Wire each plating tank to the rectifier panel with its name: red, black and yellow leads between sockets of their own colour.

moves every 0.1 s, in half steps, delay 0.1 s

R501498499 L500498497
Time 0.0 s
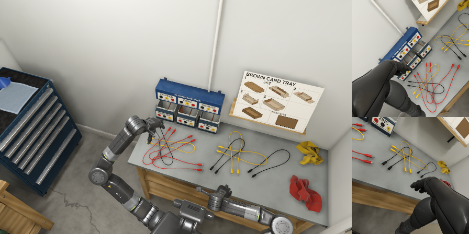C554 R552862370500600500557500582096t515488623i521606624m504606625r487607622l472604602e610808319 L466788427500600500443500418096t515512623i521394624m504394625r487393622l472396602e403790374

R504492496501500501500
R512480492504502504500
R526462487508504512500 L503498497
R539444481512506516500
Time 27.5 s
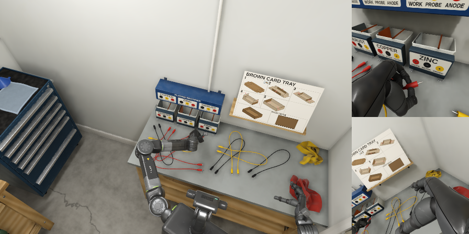C554 R624809360446542573581500559096t515488623i521606624m504606625r487607622l472604602e635837247 L535886483553582522539499408002t518466606i518443608m507455562r490458556l478458551e446829427

L484488482491450505500t501491496i502509496
L482488483490442507500t501489495i501510494
L482490486490438507500t501487494i501511493
L484498491488438505500t502486493i502513492
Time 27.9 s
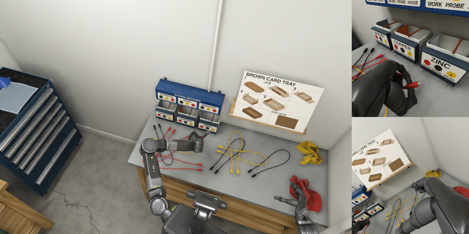C554 R624809359446542573581500559096t515488623i521606624m504606625r487607622l472604602e635837247 L532885480542585533565497424002t518466606i519444608m507455562r490457556l478458551e454825428

L486510499487440504500t502484491i503514491
L489518512489442502500t502483490i503515490
L499526535490452501500t502487493i502512493
L510528556494464500500t501492497i501508496r500499499
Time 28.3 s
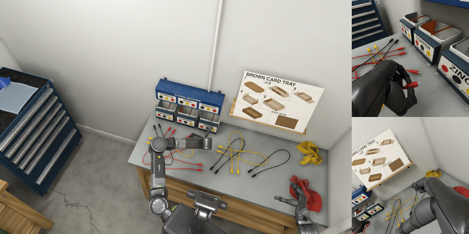C554 R624809359446542573581500559096t515488623i521606624m504606625r487607622l472604602e635837247 L528886481524589539590494457001t517465606i519444608m507455562r490457556l478458551e467826430

L516526566497482500500
L516520563t502491496i499509495
L514512552t503488494i502511494
L509508537t503487493i503512493
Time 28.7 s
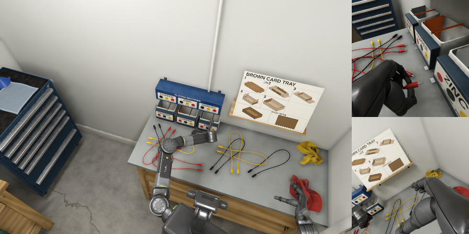C554 R624809360446542573581500559096t515488623i521606624m504606625r487607622l472604602e635837247 L531891492518590540596493472001t517465606i519443608m507455562r490456556l478458551e480831430

L505502520t502485492i501514491
L501500507500500500500t502489495i499510494
L497498500t502492496i502507496
hold
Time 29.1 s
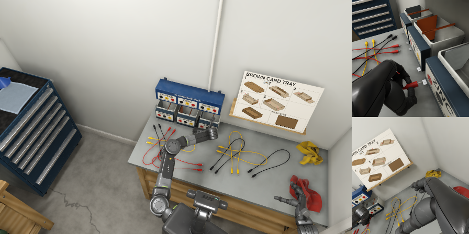C554 R624809359446542573581500559096t515488623i521606624m504606625r487607622l472604602e635837247 L533893497518590540596494472001t518465606i519444608m507455562r490456555l478458551e484833430

hold
L500498506
L501500510500498497500
L502500514
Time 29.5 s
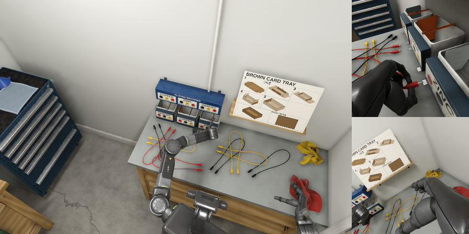C554 R624809359446542573581500559096t515488623i521606624m504606625r487607622l472604602e635837247 L533893497518590540596494472001t518465606i520443608m507455562r490456555l478458551e484833430

L502500514
L503498516
L504498513
L502496511
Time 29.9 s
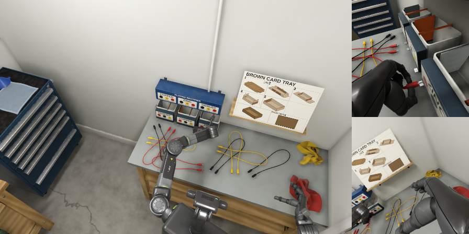C554 R624809359446542573581500559096t515488623i521606624m504606625r487607622l472604602e635837247 L534893500518590540596492473001t518465606i520443608m507455562r490456555l478458551e487834430

L502494509
hold
Lt502490495i501510494
Lt502489494i501511493
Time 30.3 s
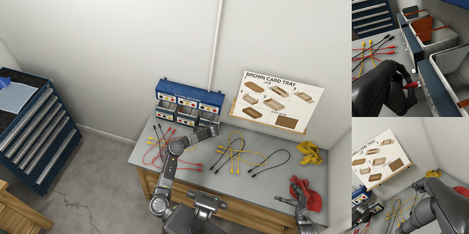C554 R624809359446542573581500559096t515488623i521606624m504606625r487607622l472604602e635837247 L534893502518590540596493473001t518465606i520443608m507455562r490456555l478458551e489834429

Lt502487493i501513492
Lt503485492i502514491
Lt504479487i504519486m500500501r500501500
L500496503t504477485i503521484
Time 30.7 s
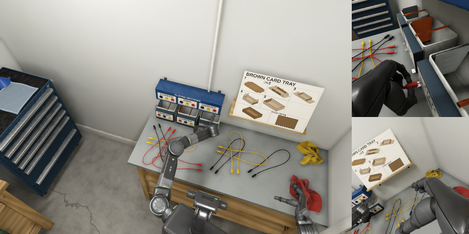C554 R624809359446542573581500559096t515488623i521606624m504606625r487607622l472604602e635837247 L535893502518590540596493473001t518465606i520443608m507455562r490456555l478458551e489835429

L500494503i505521485
L501494504t504477485
L501494507m500500499
L502494511
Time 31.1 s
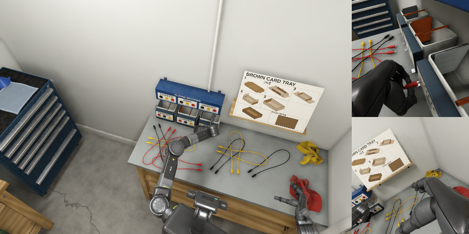C554 R624809359446542573581500559096t515488623i521606624m504606625r487607622l472604602e635837247 L535892502518590540596493473000t518464606i519444607m507455563r490457556l478458551e489835429

L503494516
L503496519
L505496520
L504496523
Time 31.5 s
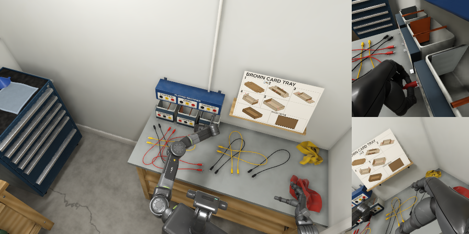C554 R624809359446542573581500559096t515488623i521606624m504606625r487607622l472604602e635837247 L535892504518590540596493473000t517464606i519443607m507455562r490457556l478458551e492835429

L506496524
L503498519
L503498519
hold
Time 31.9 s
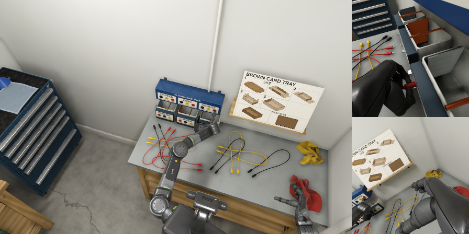C554 R624809359446542573581500559096t515488623i521606624m504606625r487607622l472604602e635837247 L536892505518590540596493473000t514464605i518443608m507455562r490457556l478458551e495837428

hold
hold
hold
L501498510
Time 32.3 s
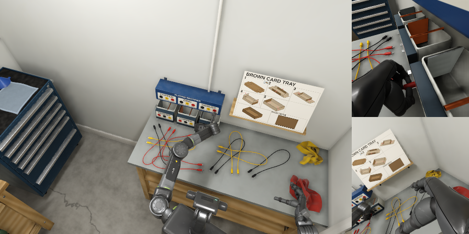C554 R624809359446542573581500559096t515488623i521606624m504606625r487607622l472604602e635837247 L536892506518590540596493474000t514463605i518443608m507455562r490457556l478458551e495837428

L500498506
L499498501
L499498499
L499498499
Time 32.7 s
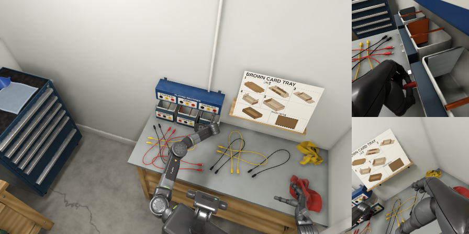C554 R624809359446542573581500559096t515488623i521606624m504606625r487607622l472604602e635837247 L536892505518590540596492473000t515464605i518443608m507455562r490457556l478458551e494836428

hold
Lt505478485i505522484
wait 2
Lt503488494i503512493
Lt501500500i500501500
Lt500501500i500499500
Lt500502500i500499500
Lt500502500i500499499
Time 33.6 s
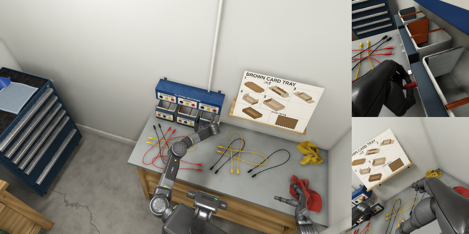C554 R624809359446542573581500559096t515488623i521606624m504606625r487607622l472604602e635837247 L536892505518590540596492473002t515465606i518441608m507455562r490457556l478458551e493836428

L497500500t501503500i500498500
Lt501506500i499494499m500501504r500500503l500501503
Lt502505501i499494500m500502507r500501504
Lt502502501m500501508r500502507l501502506
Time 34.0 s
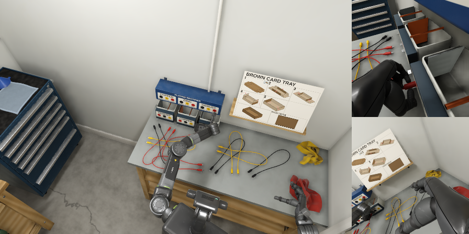C554 R624809359446542573581500559096t515488623i521606624m504606625r487607622l472604602e635837247 L536892505518590540596492473009t515470606i518437608m507456564r490457557l478459552e493836428

Li500499500m500501507
L496492498i500501500m500500505r500500504l500500503
L495486494r500500502l500500502
L491476487r500500502l500500502
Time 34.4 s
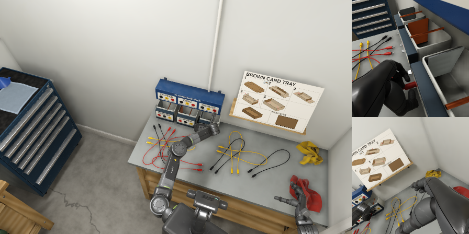C554 R624809359446542573581500559096t515488623i521606624m504606625r487607622l472604602e635837247 L536892505518590540596493473010t517471607i517435608m507457573r490459563l478460557e493836428

L490466480m500500501
L485456468r500500502
L481446449r500501501
L475440434e439450501
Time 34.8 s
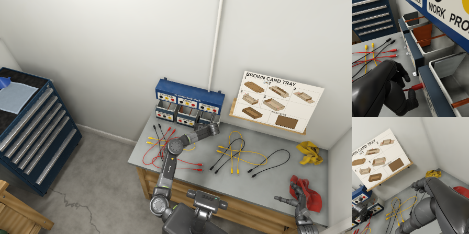C554 R624809359446542573581500559096t515488623i521606624m504606625r487607622l472604602e635837247 L534885500518590540596493473009t517470607i518435608m507457574r490459566l478460559e488831429

L473434422e438446497
L473434425
L477442432
L483452445
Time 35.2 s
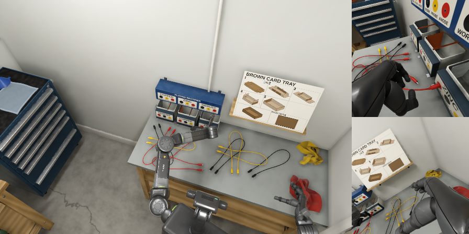C554 R624809359446542573581500559096t515488623i521606624m504606625r487607622l472604602e635837247 L529873486518590541596493473009t517470607i518435608m507457574r490460566l478460559e475821429

L487468461
L490480477
L493490490
L499494496500500500500
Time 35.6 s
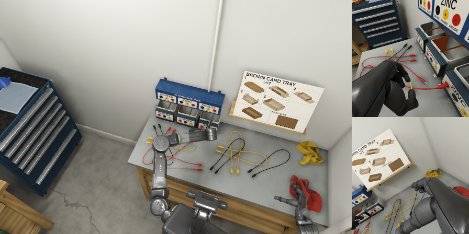C554 R624809359446542573581500559096t515488623i521606624m504606625r487607622l472604602e635837247 L527867480518590540596493473009t517470607i518435608m507457574r490460566l478460559e470817428

L499498499
hold
hold
L494500500500506500500
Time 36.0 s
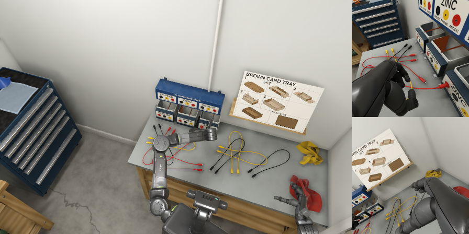C554 R624809359446542573581500559096t515488623i521606624m504606625r487607622l472604602e635837247 L527867479518590540596493473009t517470607i518435608m507457574r490460566l478460559e470817428

L492504500501514501500
L484510501503526500500
L477514502503538500500
L473518506504550502500
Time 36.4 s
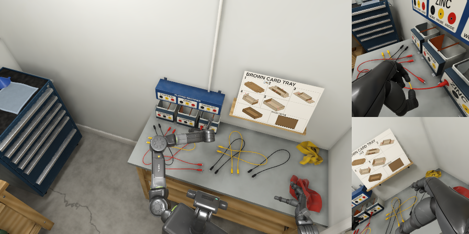C554 R624809359446542573581500559096t515488623i521606624m504606625r487607622l472604602e635837247 L526869479522589539592493462009t517470607i518435608m507457574r490460566l478460559e466818428

L471522507506556500500
L472524511506560500500
L474524516506560500500
L476524524506562500500
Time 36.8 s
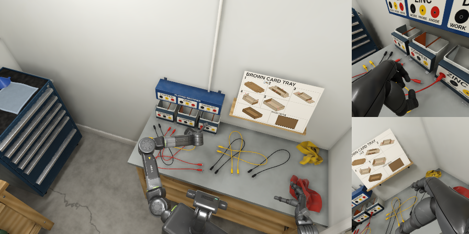C554 R624809359446542573581500559096t515488623i521606624m504606625r487607622l472604602e635837247 L522873481535589531571496430009t517470607i518435608m507457574r490460566l478460559e450821426

L479526530506562497500
L480530537506562497500e432528475
L481534539506558497500
L485548535506546497500
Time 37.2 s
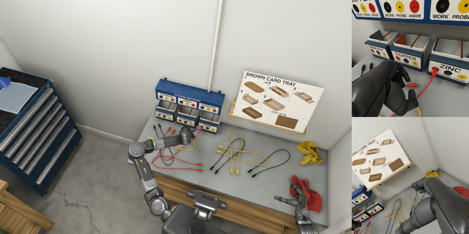C554 R624809359446542573581500559096t515488623i521606624m504606625r487607622l472604602e635837247 L518879487545587517537499407009t517470607i518435608m507457574r490460566l478460559e436827422

L489560523503532497500
L495556512501516499500
L498540504
L500520500
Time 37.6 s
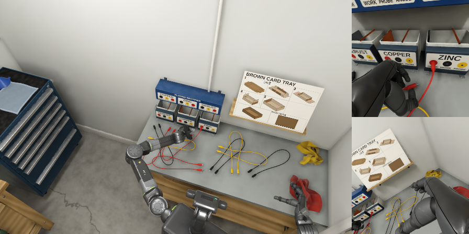C554 R624809360446542573581500559096t515488623i521606624m504606625r487607622l472604602e635837247 L517889491549587509518500402009t517470607i518435608m507457574r490460566l478460559e431832421

L500506497
hold
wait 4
L501496499
hold
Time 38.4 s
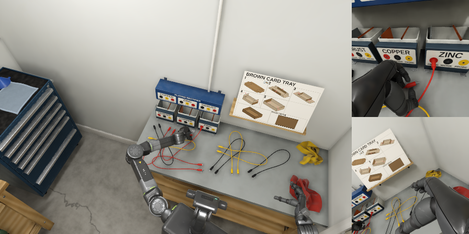C554 R624809360446542573581500559096t515488623i521606624m504606625r487607622l472604602e635837247 L517891491549587509518500402009t517470607i518435608m507457574r490460566l478460559e432833421

hold
L499498499
hold
L497504503
L497512508
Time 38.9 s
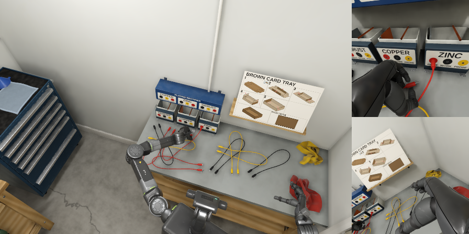C554 R624809359446542573581500559096t515488623i521606624m504606625r487607622l472604602e635837247 L517891490549587509518500402009t517470607i518435608m507457574r490460566l478460559e432833421

L496522517
L496532525
L494538527499500499500
L493538519
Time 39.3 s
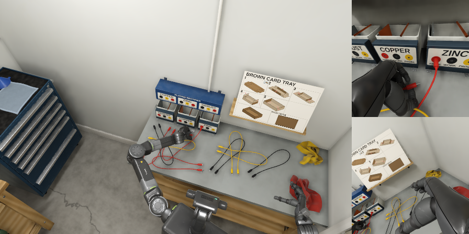C554 R624809359446542573581500559096t515488623i521606624m504606625r487607622l472604602e635837247 L517896494549587509518500402009t517470607i518435608m507457574r490460566l478460559e434834422

L495530510
L500522503
L500516500e510498505
L499514499e504500502
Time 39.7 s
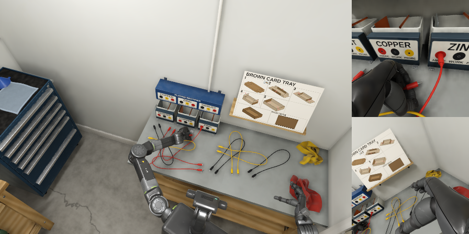C554 R624809360446542573581500559096t515488623i521606624m504606625r487607622l472604602e635837247 L516902496550586509518499402009t517470607i518435608m507457574r490460566l478460559e436837423

L499510499e504500502
L499506499e500504500
hold
Lm499499501
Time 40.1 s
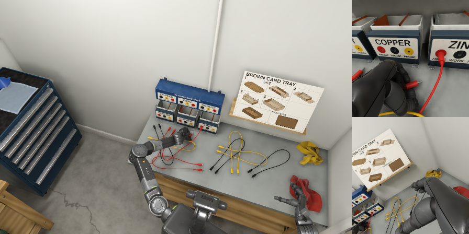C554 R624809359446542573581500559096t515488623i521606624m504606625r487607622l472604602e635837246 L516903496550586509518500402009t518470606i518435607m507457574r490460566l478460559e437836424

hold
hold
hold
hold
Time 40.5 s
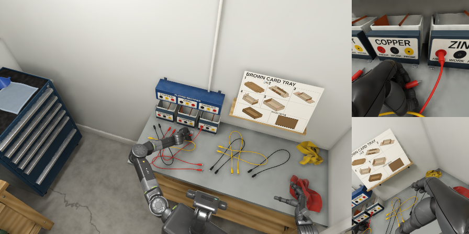C554 R624809359446542573581500559096t515488623i521606624m504606625r487607622l472604602e635837247 L516903496550586509518500402009t518470606i518436607m506456574r490460566l478460559e436837424

Lt500498501i500502501
Lt500495500i501505500
hold
Li500505500
Li500505500
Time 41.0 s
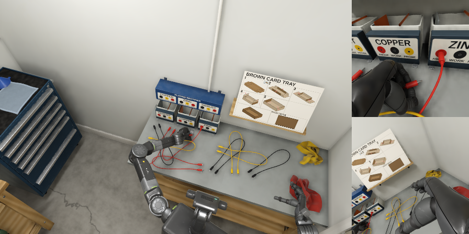C554 R624809359446542573581500559096t515488623i521606624m504606625r487607622l472604602e635837247 L516903496550586509518500402004t518467606i518439608m506456574r490460566l478460559e436837424

Li499500500
Lt500501499i500502499m501500500
Lt500496497i501505497m500500497r500499498l501500499
Lt501492495i502510495r500500497l501500497
